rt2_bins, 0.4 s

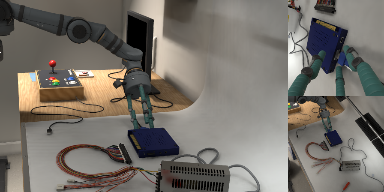R 693 17 34, 19 -73 -65, -92 10 -38, 52. Base. Camera 653 -1263 563, 2 95 -31, 100 -1 4

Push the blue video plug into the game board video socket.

0 128 129 124 125 127 128 152 128 128 128
